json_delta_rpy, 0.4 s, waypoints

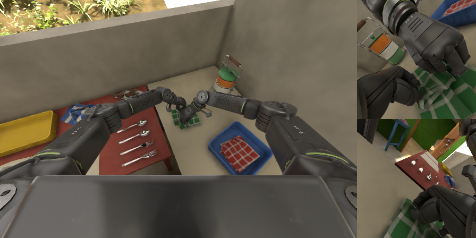R 469 -46 839, 0 2 -100, -34 94 2, 0, tips 14 35 103, 19 48 105, 4 47 104, -8 36 47, -18 35 43. L 559 -16 839, 1 0 -100, -33 94 0, 0, tips 14 -34 103, 19 -47 105, 5 -45 104, -9 -36 47, -18 -35 42. Base. Head 0 60. Camera 122 0 1480, 50 0 -87, 0 -100 0

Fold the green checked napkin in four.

{"right": {"position": {"x": 0.3, "y": -2.5, "z": -14.7}, "rotation": {"roll": 0.0, "pitch": 0.1, "yaw": -0.5}, "thumb": {"thumb_x": 0.5, "thumb_y": 12.0, "thumb_z": -5.1}, "index": {"index_x": -1.3, "index_y": -8.1, "index_z": -3.0}, "middle": {"middle_x": -0.1, "middle_y": -6.5, "middle_z": -3.1}, "ring": {"ring_x": -0.3, "ring_y": -0.7, "ring_z": 0.5}, "little": {"little_x": 0.4, "little_y": -0.7, "little_z": 0.1}}, "left": {"position": {"x": 0.6, "y": -2.3, "z": -13.7}, "thumb": {"thumb_x": 0.0, "thumb_y": -14.0, "thumb_z": -6.0}, "index": {"index_x": -1.4, "index_y": 8.9, "index_z": -3.4}, "middle": {"middle_x": -0.9, "middle_y": 5.7, "middle_z": -3.3}, "ring": {"ring_x": -0.2, "ring_y": -0.2, "ring_z": -0.2}, "little": {"little_x": 0.6, "little_y": 0.8, "little_z": 0.6}}, "head": {"pan": 0.1, "tilt": 0.0}}
